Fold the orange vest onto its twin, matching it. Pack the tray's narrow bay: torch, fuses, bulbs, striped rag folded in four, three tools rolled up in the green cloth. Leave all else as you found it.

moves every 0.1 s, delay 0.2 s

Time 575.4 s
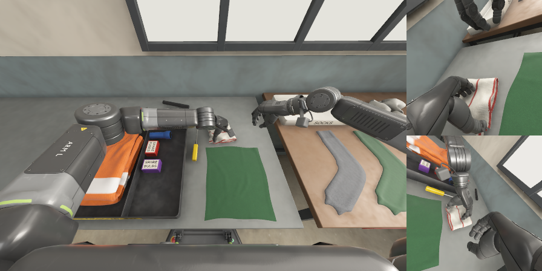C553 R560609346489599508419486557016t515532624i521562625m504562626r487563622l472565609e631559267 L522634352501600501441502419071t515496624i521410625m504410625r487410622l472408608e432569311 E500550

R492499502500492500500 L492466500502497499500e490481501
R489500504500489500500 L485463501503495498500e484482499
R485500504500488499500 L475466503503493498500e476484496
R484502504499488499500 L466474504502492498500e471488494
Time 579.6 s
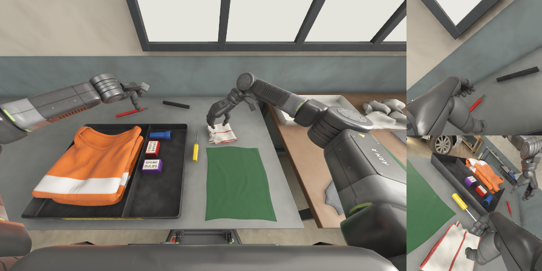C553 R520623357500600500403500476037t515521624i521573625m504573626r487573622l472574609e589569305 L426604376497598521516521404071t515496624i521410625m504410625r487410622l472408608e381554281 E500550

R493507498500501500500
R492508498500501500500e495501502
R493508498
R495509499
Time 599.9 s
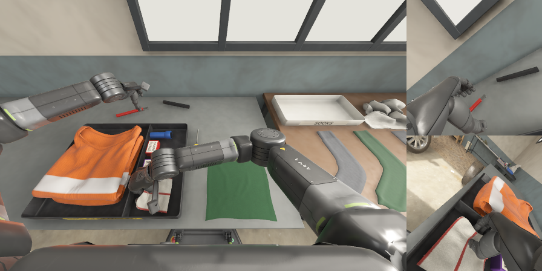C553 R449635284500600500400500497008t515538623i521561625m504561625r487560621l472563610e550588304 L427604376497598521516521404071t515496624i521410625m504410625r487410622l472408608e381554282 E500550

Rt500498500i500501500
Rt500501500
Rt500501500
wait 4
R501498499500499503500
R501496499500499505500
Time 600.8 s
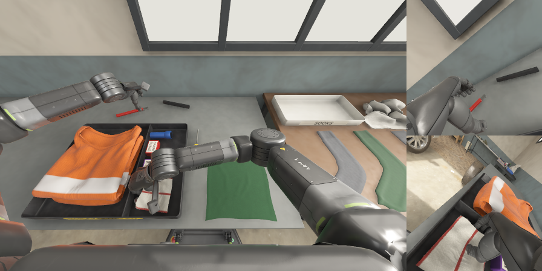C553 R450635284500600500400500497023t515528624i521566625m504566625r487566621l472568610e550588304 L427604376497598521516521404071t515496624i521410625m504410625r487410622l472408608e381554282 E500550

R500494500500500508500
R499493500500500511500
R498491499500500514500
R497488499500500516500
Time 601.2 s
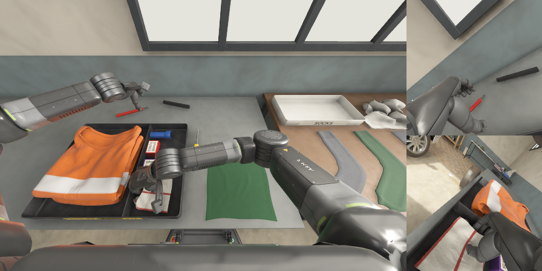C553 R449633285490600499401490497023t515528624i521566625m504566625r487566621l472568610e554591303 L427604376497598521516521404071t515496624i521410625m504410625r487410622l472408608e382554282 E500550

R494486499500500514500
R493484500500500511500
R493483501500500506500
R495482501500500503500
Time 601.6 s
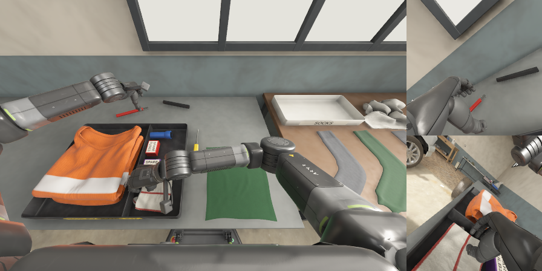C553 R446628285472596499404472497023t515528624i521566625m504566625r487566621l472568610e559595301 L427604376497598521516521404071t515496624i521410625m504410625r487410622l472408608e381554282 E500550

R497481502
R500480503500500499500
R502480504500501497500
R503481505500502496500
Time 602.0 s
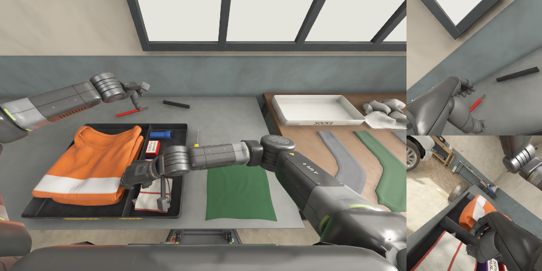C553 R444621286470595499405470497023t515528624i521566625m504566625r487566621l472568610e558592303 L427604376497598521516521404071t515496624i521410625m504410625r487410622l472408608e381554282 E500550

R504482506500502496500
R505482508500503496500
R507483509500503496500
R508485510500504496500
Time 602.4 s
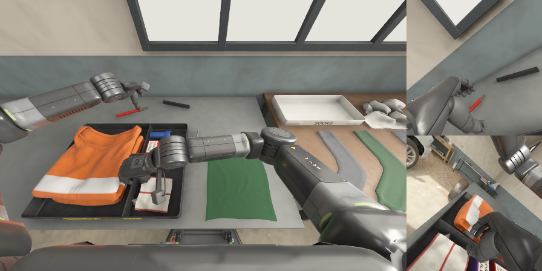C553 R445614289475597500403475500023t515528624i521566625m504566625r487566621l472568610e557586306 L427604376497598521516521404071t515496624i521410625m504410625r487410622l472408608e381554282 E500550

R510488511500504497500
R511489512500505497500
R512491513500505497500
R511492512500505497500
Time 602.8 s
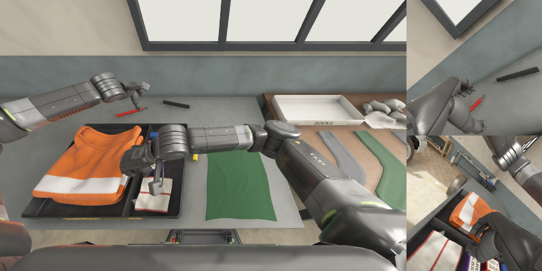C553 R448610293479598501402479504023t515528624i521566625m504566625r487566621l472568610e557583307 L427604376497598521516521404071t515496624i521410625m504410625r487410622l472408608e381554282 E500550

R512493513500505497500
R512493513500505497500
R512495512500505498500
R510497509500504499500
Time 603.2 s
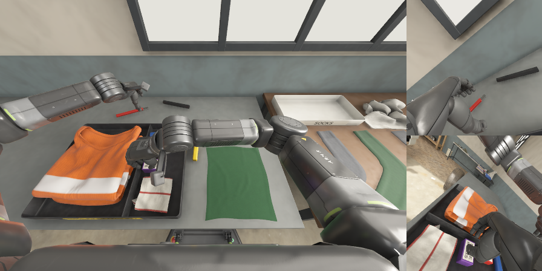C553 R453607298484599502402484511023t515528624i521566625m504566625r487566621l472568610e560580309 L427604376497598521516521404071t515496624i521410625m504410625r487410622l472408608e381554282 E500550

R508498507500503499500
R505498505500502499500
R503499502
hold
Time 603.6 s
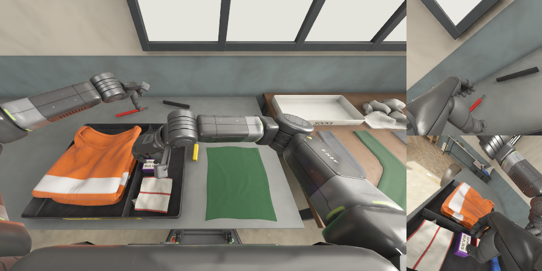C553 R456606302486599502402486516023t515528624i521566625m504566625r487566621l472568610e563578309 L427604376497598521516521404071t515496624i521410625m504410625r487410622l472408608e381554282 E500550

hold
hold
R499500496500499500500t500505500i500495500m500496500r500495500l500495500
R497502494500498499500
R495505491500497498500i500496500m500496500
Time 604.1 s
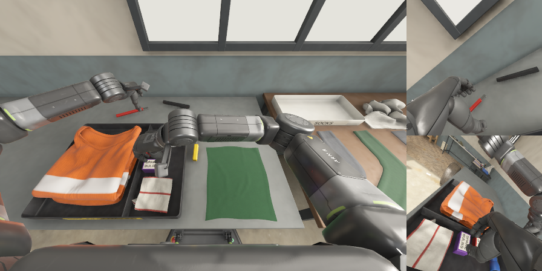C553 R456606302486599502402486517021t515529624i521565625m504565625r487564621l472566610e563578309 L427604376497598521516521404071t515496624i521410625m504410625r487410622l472408608e381554282 E500550

R493507489500497498500t501509497i500495498m500498499
R491510485500496498500t500501500i500499500m500499500e487500500
R490513482500495498500t500507498i500496499m500498500
R490514481500495498500t501515495i499492498m500496499
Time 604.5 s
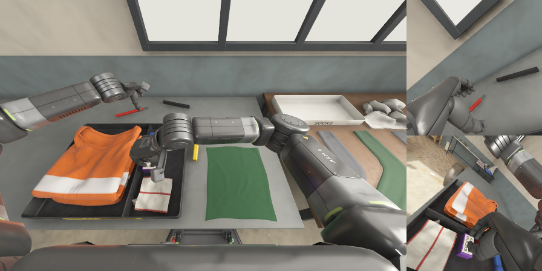C553 R454609298489599502401489512008t516537623i521559624m504561624r487561621l472563609e559578309 L427604376497598521516521404071t515496624i521410625m504410625r487410622l472408608e381554282 E500550

R491515482499495497500t500497501i500502500m500500501
R492516483500496498500t499491503i500505502m500501501
R493517482500496498500
R494516481500497499500
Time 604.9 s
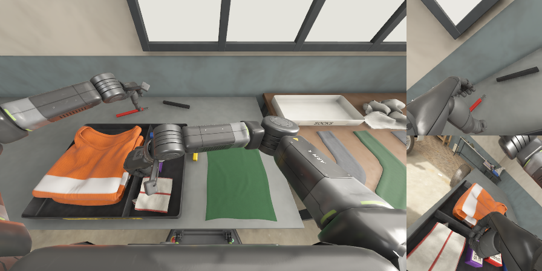C553 R450616291492600500400492506007t515537623i521559625m504560625r487561621l472563609e554581308 L427604376497598521516521404071t515496624i521410625m504410625r487410622l472408608e381554282 E500550

R495516480500497499500
R496517482500498499500
R497518484500498499500
R498517489
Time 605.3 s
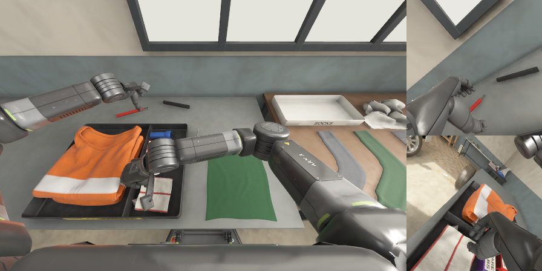C553 R448622285494600500400494502012t515533625i521561626m504560625r487561621l472563609e551584307 L427604376497598521516521404071t515496624i521410625m504410625r487410622l472408608e382554282 E500550

R500516493
R501512497
R502509498
R501505499
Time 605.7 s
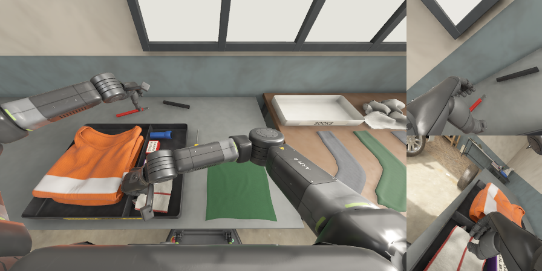C553 R447629281495600500400495501012t515533625i521561626m504560625r487561621l472563609e549588304 L427604376497598521516521404071t515496624i521410625m504410625r487410622l472408608e382554282 E500550

hold
hold
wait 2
R501501500e499504498
R501503500e500509496
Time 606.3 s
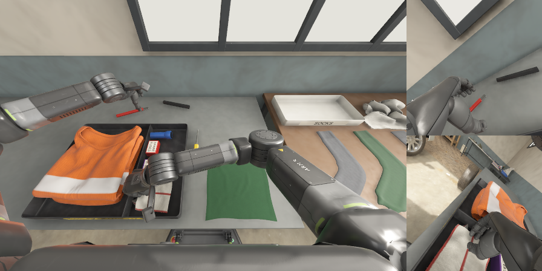C553 R447631281495600500400495501012t515533625i521561626m504560625r487561621l472563609e549589304 L427604376497598521516521404071t515496624i521410625m504410625r487410622l472408608e382554282 E500550

R501504500e500512494
R501503499e500510494
R501503499
R501503499
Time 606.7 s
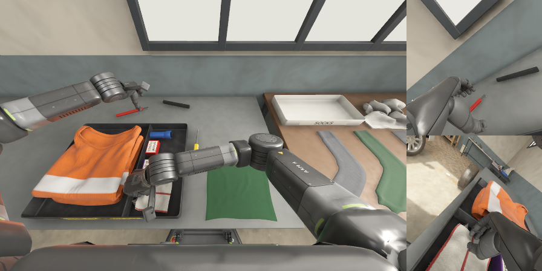C553 R447632281495600500400495501012t515533625i521561626m504560625r487561621l472563609e549592302 L427604376497598521516521404071t515496624i521410625m504410625r487410622l472408608e382554282 E500550

R501504499
R501504499
R501504500
R501504500
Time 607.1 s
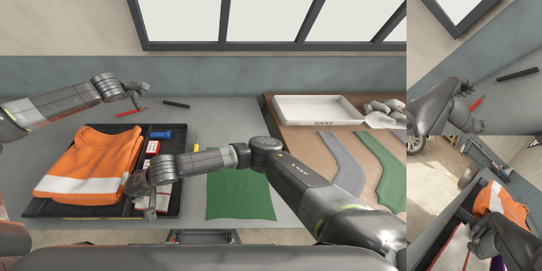C553 R447634281495600500400495501012t515533625i521560626m504559625r487561621l472563609e549594301 L427604376497598521516521404071t515496624i521410625m504410625r487410622l472408608e381554282 E500550

R501505499m500503501
R501504499
R501499499
Ri500500499m500503501
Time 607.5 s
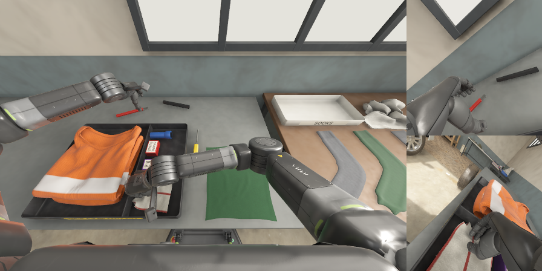C553 R446635282494600500400494501011t515534624i521560626m504559625r487560621l472563609e550595301 L427604376497598521516521404071t515496624i521410625m504410625r487410622l472408608e381554282 E500550

R500499499t500499500r500501501
Rr500501500
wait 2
R501496499
R501492499500499500500
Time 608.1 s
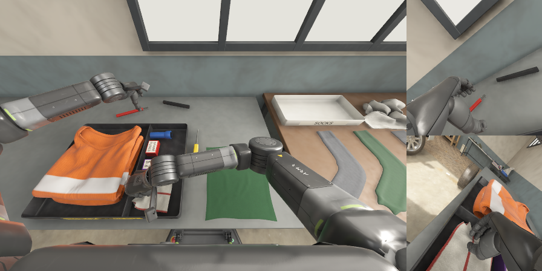C553 R447635282494600500400494501012t515534624i521560625m504560625r487561621l472563609e550594301 L427604376497598521516521404071t515496624i521410625m504410625r487410622l472408608e381554282 E500550

R502488499
R503484499500499501500m500499499
R504480501
R504477503500500502500i500500501
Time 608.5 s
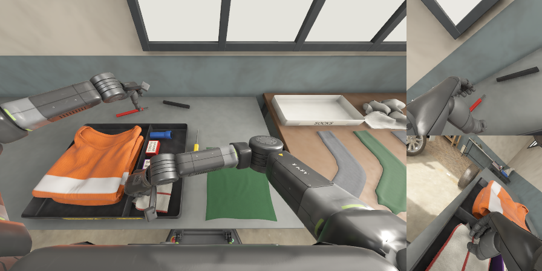C553 R447633281494600500400494500013t515533624i521560625m504562626r487561621l472563609e550593302 L427604376497598521516521404071t515496624i521410625m504410625r487410622l472408608e381554282 E500550

R503476506500501502500m500499500
R503477509500502502500
R503479512500502502500
R504480514500502502500
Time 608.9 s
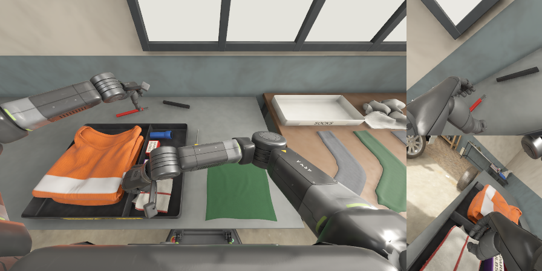C553 R448625283492600500400492500013t515533624i521561626m504561625r487561621l472563609e551590304 L427604376497598521516521404071t515496624i521410625m504410625r487410622l472408608e381554282 E500550

R506481515500503501500
R507482516500503500500
R508483516500504500500
R509485517501504500500
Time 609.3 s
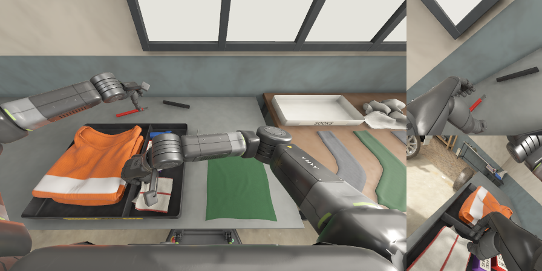C553 R449616289490599500401490504012t515533624i521560626m504560625r487561621l472563609e554585306 L427604376497598521516521404071t515496624i521410625m504410625r487410622l472408608e382554282 E500550

R510486517500505500500
R511487518500505500500
R512489518500506500500
R513491518500506500500
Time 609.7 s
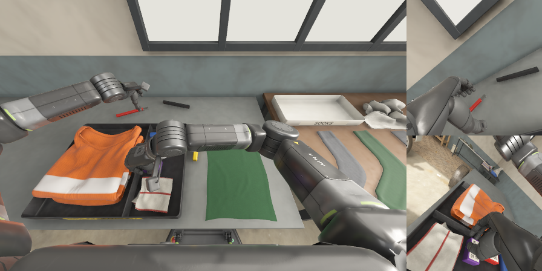C553 R452611295490600501401490509012t515533624i521560626m504560625r487561621l472563609e557583307 L427604376497598521516521404071t515496624i521410625m504410625r487410622l472408608e381554282 E500550

R512492516500505500500
R510494513501504500500
R508496509501504500500
R506497507
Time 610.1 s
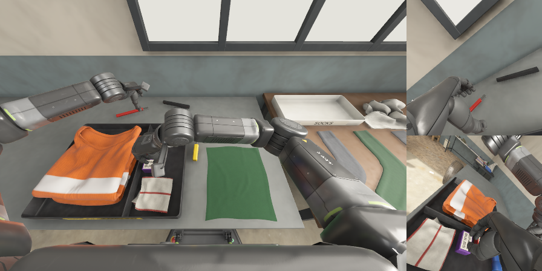C553 R457607303490600501402490517012t515533624i521560626m504560625r487561621l472563609e562580308 L427604376497598521516521404071t515496624i521410625m504410625r487410622l472408608e381554282 E500550

hold
R502498501
hold
hold
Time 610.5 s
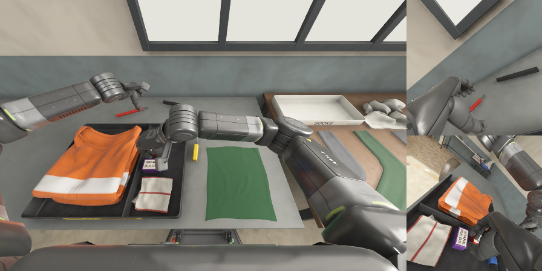C553 R459606306490599502403490520012t515533624i521560626m504560625r487561621l472563609e563580308 L427604376497598521516521404071t515496624i521410625m504410625r487410622l472408608e381554282 E500550

hold
R506499503500503500500t500495500i500505499m500506500r500505500l501506500 L499499500t500495500i500506500m500506500r500505500l501509501
R512499507500506500500t500489500i500511499m500511500r500511500l500510500 L497500502500499500500t500489500i500511500m500511500r500511500l501514501
R520499513500509500500t500484500i500516500m500516500r500515500l501513500 L494501503499498500500t499488500i500512500m500512500r500512500l500506500
R526499517500511500500t500485500i500515500m500514500r500513500l500515500e524498498 L493501505499498500500t500497500i500502500m500501500r500506500l500502500
R533499522500514500500i500509500m500509500r500509500 L491502506498497500500t501482497i500509499m500504499r500504500l500502500
